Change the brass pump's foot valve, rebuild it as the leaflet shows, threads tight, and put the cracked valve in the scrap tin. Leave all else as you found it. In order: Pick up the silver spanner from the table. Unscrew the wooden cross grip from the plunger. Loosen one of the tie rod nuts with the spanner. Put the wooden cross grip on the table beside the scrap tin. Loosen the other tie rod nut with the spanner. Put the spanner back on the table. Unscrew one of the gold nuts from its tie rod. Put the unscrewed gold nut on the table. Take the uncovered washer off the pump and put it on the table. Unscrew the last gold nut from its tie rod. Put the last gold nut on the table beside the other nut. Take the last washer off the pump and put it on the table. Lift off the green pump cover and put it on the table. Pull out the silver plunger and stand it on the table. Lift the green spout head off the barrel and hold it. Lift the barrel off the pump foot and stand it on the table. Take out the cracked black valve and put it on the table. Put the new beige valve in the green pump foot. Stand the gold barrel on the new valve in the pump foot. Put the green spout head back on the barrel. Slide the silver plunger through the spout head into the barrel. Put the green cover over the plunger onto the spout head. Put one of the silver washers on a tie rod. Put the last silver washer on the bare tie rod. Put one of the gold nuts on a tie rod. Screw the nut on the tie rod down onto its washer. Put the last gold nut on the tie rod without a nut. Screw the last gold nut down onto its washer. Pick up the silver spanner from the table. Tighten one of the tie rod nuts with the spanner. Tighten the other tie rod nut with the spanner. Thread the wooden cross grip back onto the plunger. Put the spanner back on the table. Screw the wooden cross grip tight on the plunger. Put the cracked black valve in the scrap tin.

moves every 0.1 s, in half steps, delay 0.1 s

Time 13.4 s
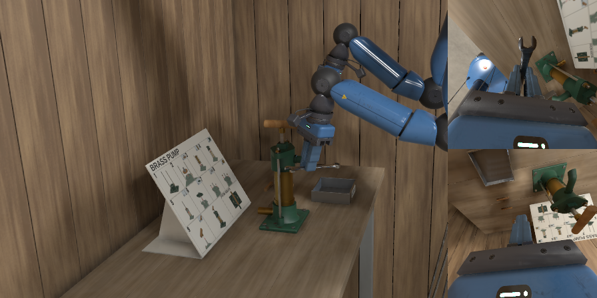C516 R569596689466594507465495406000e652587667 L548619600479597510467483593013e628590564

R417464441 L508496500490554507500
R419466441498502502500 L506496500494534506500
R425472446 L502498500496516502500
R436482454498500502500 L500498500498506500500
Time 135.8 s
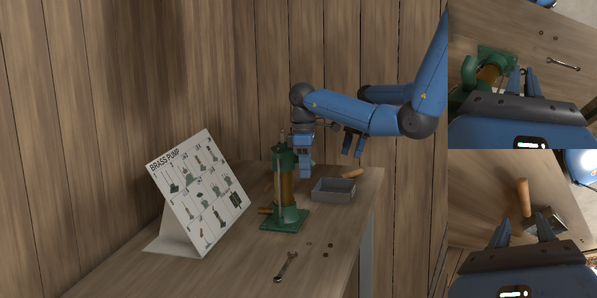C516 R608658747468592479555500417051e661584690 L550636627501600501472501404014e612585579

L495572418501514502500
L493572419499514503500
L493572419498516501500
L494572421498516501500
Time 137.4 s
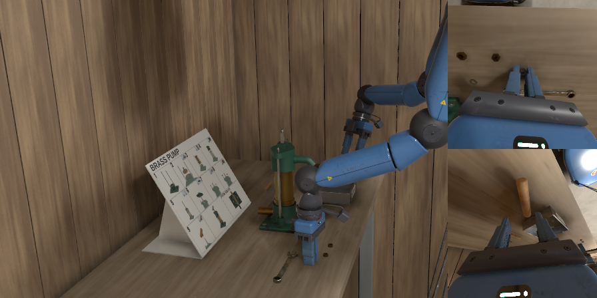C516 R608658747468592479555500417051e661584690 L547681588500600501449501414022e615588567

hold
hold
hold
L499490498
L500476500501500502525
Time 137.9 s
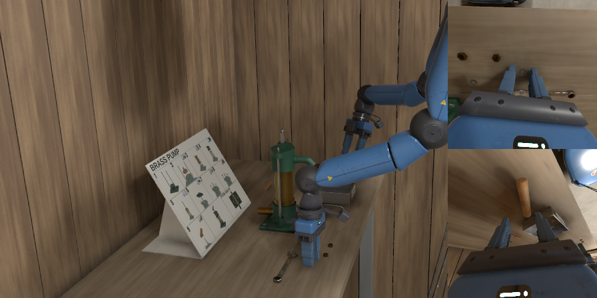C516 R608658747468592479555500417051e661584690 L547681588500600501449501414030e616588567

L500462504
L500454511
L499440529501500504500
L500430548502498506500
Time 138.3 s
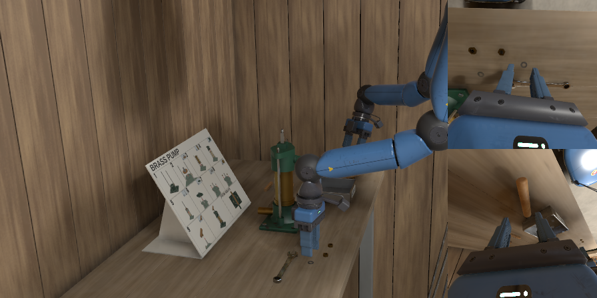C516 R608658747468593479555500417051e661584690 L547672590499600501449500414043e619588566

L499426563503498507500
L498424570505500507500
L498424574505500507500
L498426574506498509500
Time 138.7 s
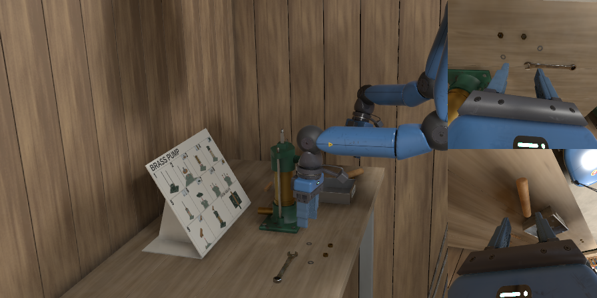C516 R608658747468593479555500417051e661584690 L546656604493600504449500414055e622589567

L498426574506498509500
L498424574506500509500
L498424576506500509500
L500426575505498507500
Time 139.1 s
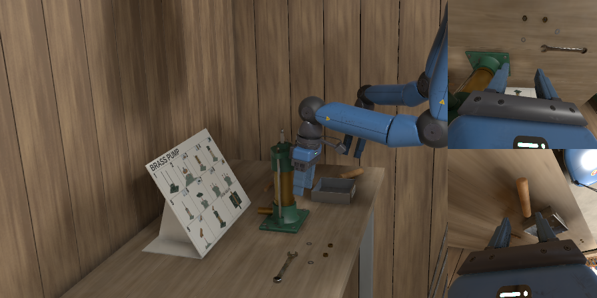C516 R608658747469593479555500417051e661584690 L546639620486599507450499413055e621588571

L498426574505498507500
L496426575506498509500
L495428578506498509500
L493430578506496509500
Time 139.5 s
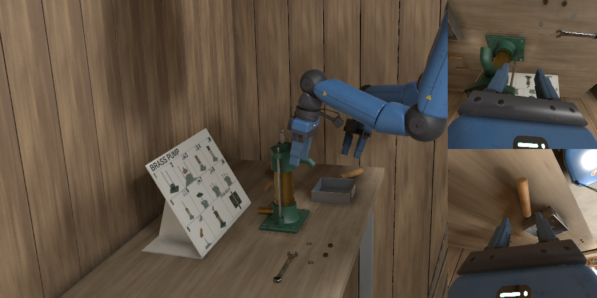C516 R608658747469593479555500417051e661584690 L545623637480597510452499412055e616586578

L486434579506494509500
L481440577506492509500
L474454564506488509500
L469470547506486509500
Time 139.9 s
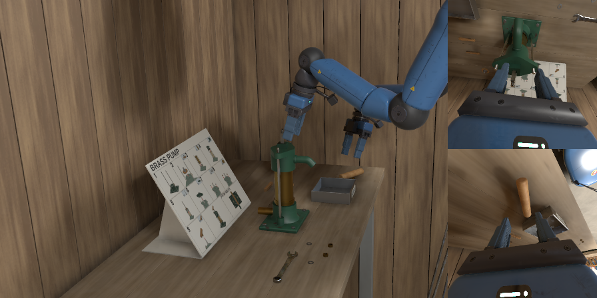C516 R608658747468593479555500417051e661584690 L542609654473595513456500410055e609581589

L474492528504490505500
L484510513501494504500
L493520503
L498520501
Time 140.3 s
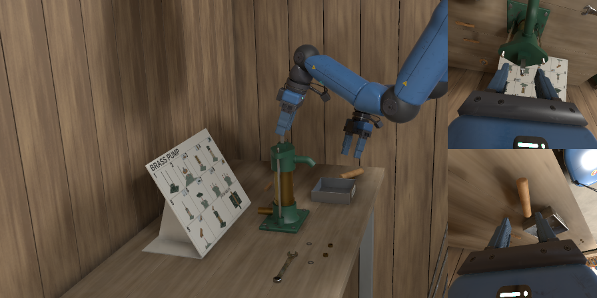C516 R608658747469593479555500417051e661584690 L537609659468594512463500407055e606578595

L502514499
hold
L500500500
hold
hold
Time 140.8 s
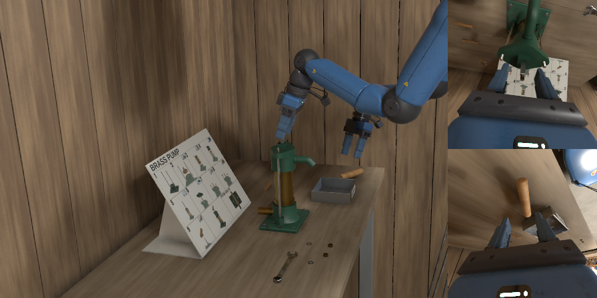C516 R608658747468592479555500417051e661584690 L537611659468594513463500407055e606578594

hold
L499508498
L499516498
L499526498
L500532500
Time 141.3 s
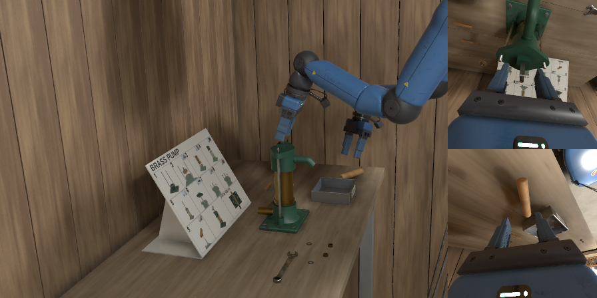C516 R608658747468593479555500417051e661584690 L537613659468594513463500407055e607579594

L500528500
L500516500
L502508499
hold
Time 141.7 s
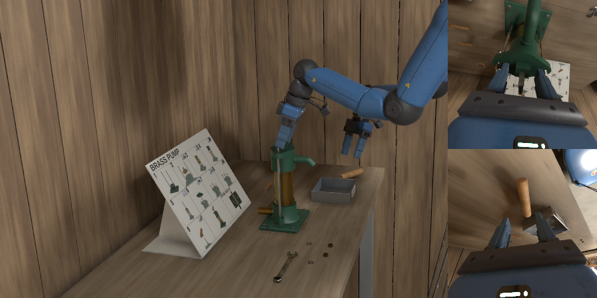C516 R608658747468593479555500417051e661584690 L537619659468594512463500407055e607579593

hold
L500498500502500499460
L500498500502500499460
L500500500500500500460
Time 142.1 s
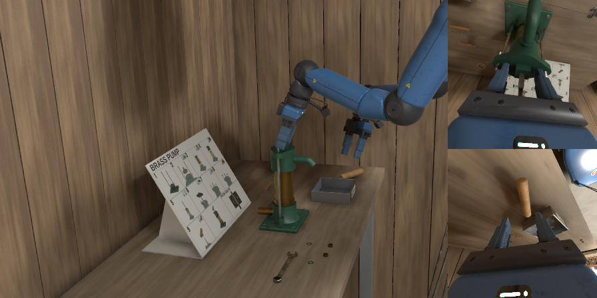C516 R608658747468592479555500417051e661584690 L537619659469594513463500407055e607579593

L500500500500500500460
L500500500500500500461
hold
hold
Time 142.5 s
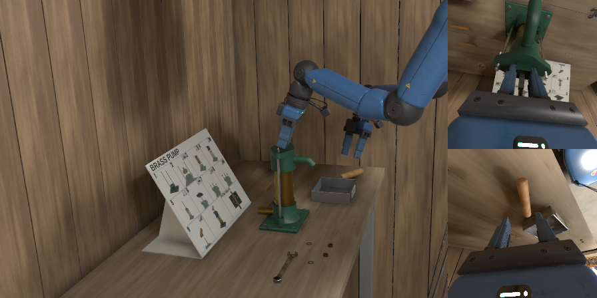C516 R608658747468593479555500417051e661584690 L537619659469594513463501407028e607579593

hold
L500486500
L500468500
L500440500
L500420500
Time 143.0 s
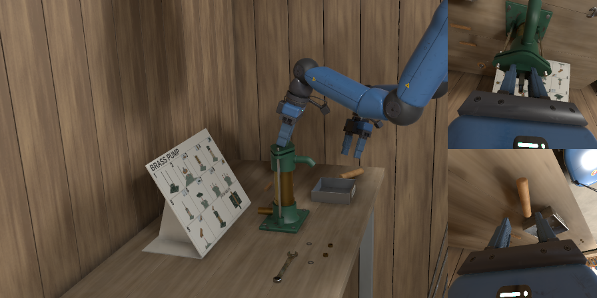C516 R608658747469593479555500417051e661584690 L537616659469594513463501407028e607579593

L500418500
L501428497
L503444492
L507462484500504500500
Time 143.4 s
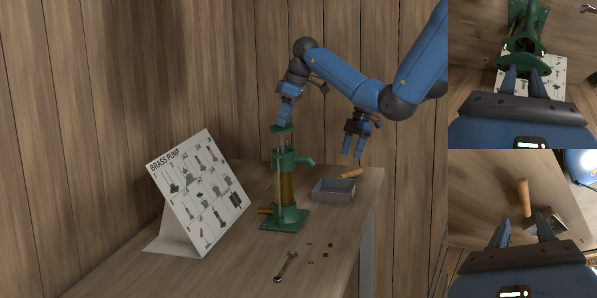C516 R608658747468592479555500417051e661584690 L537601659469594513463501407028e604577596

L512482461498508501500
L518502437497512499500
L518528422497516499500
L514546421496516500500
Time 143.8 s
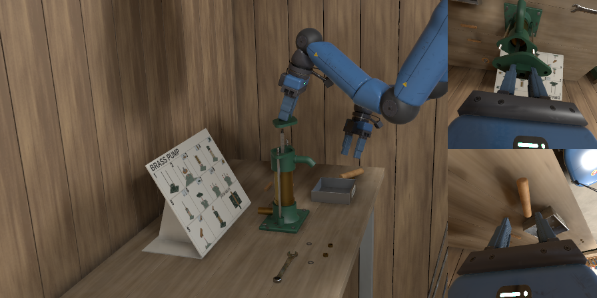C516 R608658747469592479555500417051e661584690 L539597651470594514458500409028e606579592

L505566427496512500500
L496578437496508500500
L487586447497504499500
L479588454
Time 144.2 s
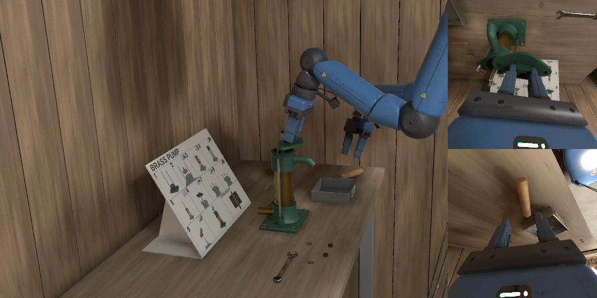C516 R608658747468593479555500417051e661584690 L540611635472595514449498414028e614585579

L474590461500498500500
L469590465501494502500
L464588469501490502500
L462588470503490501500
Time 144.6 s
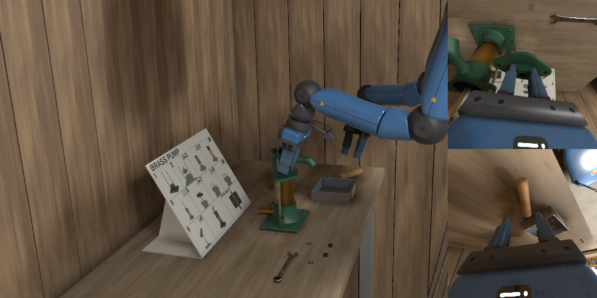C516 R608658747468593479555500417051e661584690 L534631626472595514450498413028e616587574

L462588470503490503500
L463588472503488503500
L464588474503488501500
L465584473503490501500
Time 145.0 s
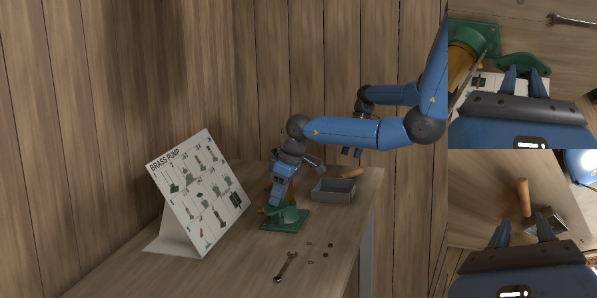C516 R608658747469593479555500417051e661584690 L526652620470594513457499410028e613586573

L472574479503492501500
L481562486503494501500
L491550495
L497542499
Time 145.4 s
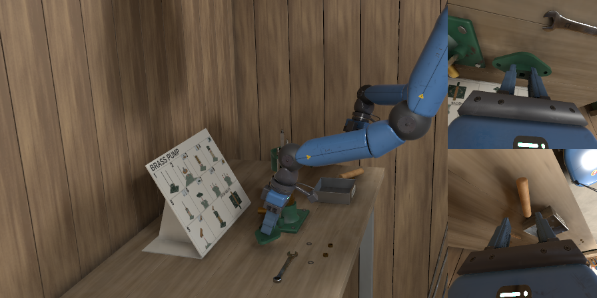C516 R608658747469593479555500417051e661584690 L520670615469594513463501407028e605583575

L498528501
L500520500500500500527
hold
L503502501
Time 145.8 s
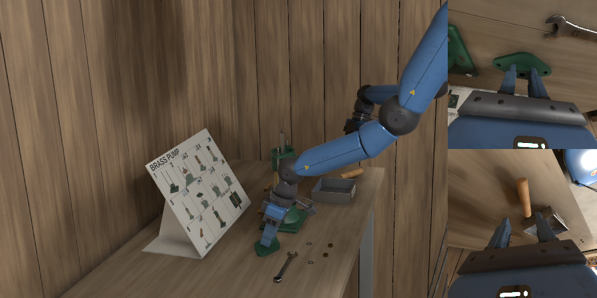C516 R608658747469593479555500417051e661584690 L519678615469594513463501407028e600581578

hold
hold
hold
hold
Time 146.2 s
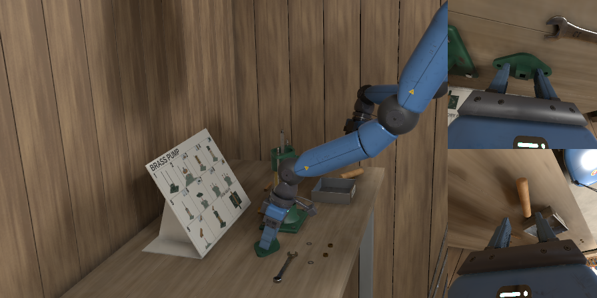C516 R608658747468593479555500417051e661584690 L520678615469594513463501407055e599581578

hold
L499486498
L500472500500500500485
L501458502
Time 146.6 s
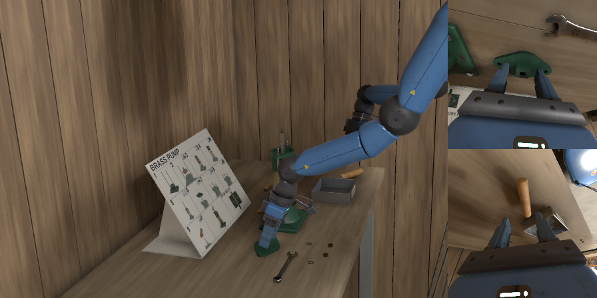C516 R608658747468593479555500417051e661584690 L519676615469594513463501407055e600581578

L500444504501500502500
L502428514502498506500
L502416525503496507500
L501408534504496509500
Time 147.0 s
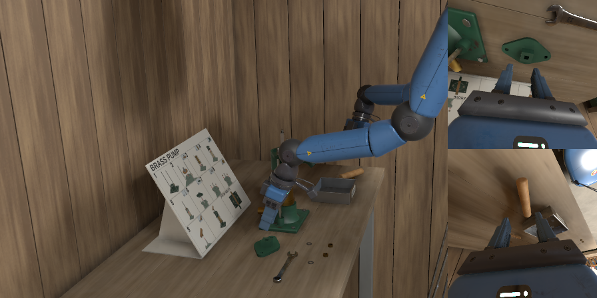C516 R608658747468593479555500417051e661584690 L520662617466593514464501407040e607584575

L499402539504498511500
L499402541505496513500
L500402543505496513500
L500402543505496513500
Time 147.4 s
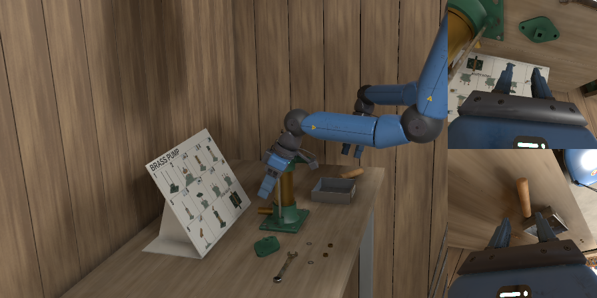C516 R608658747468592479555500417051e661584690 L520641626458589516466501406040e612586574

L501402545507496512500
L505406550506498510500
L509408555504500511500
L517414558504500511500
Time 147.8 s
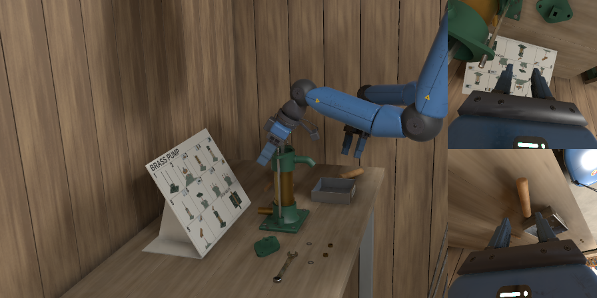C516 R608658747468593479555500417051e661584690 L521620636450584519468502405040e613586577

L525420563504502511500
L529426568504504509500
L535434570502504510500
L534454564501504508500
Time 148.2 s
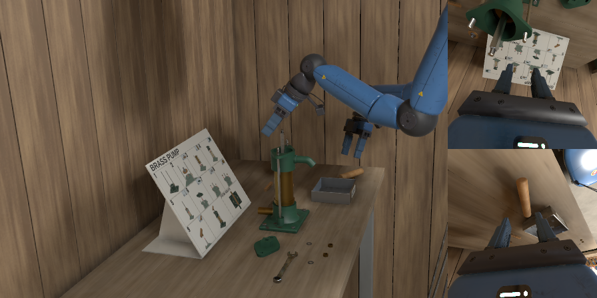C516 R608658747468593479555500417051e661584690 L526603650443579522466502406040e613584583

L531472555500506506500
L521496537500504504500
L512512519499502503500
L505520507
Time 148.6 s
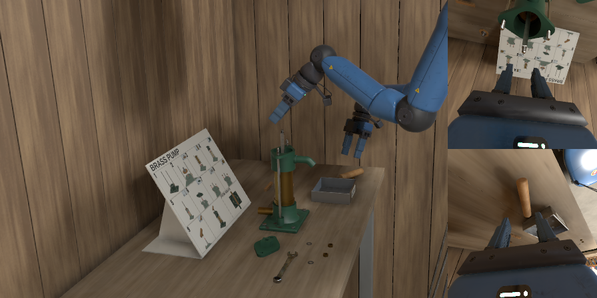C516 R608658747468592479555500417051e661584690 L532599660440577524464500407040e613583588

L503522501
L502514499
L500504500
hold
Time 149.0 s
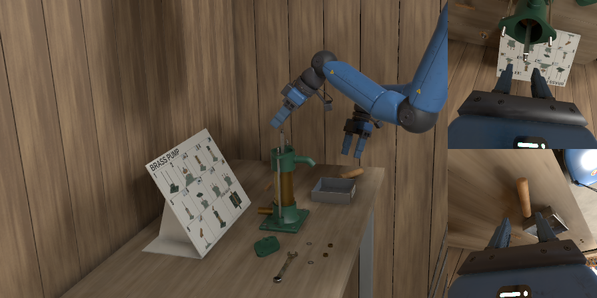C516 R608658747468593479555500417051e661584690 L532602661440577524463500407040e614583588

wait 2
L501508497500498500500
L501520497500494500500
L501534497500492500500
L500544500500492500500
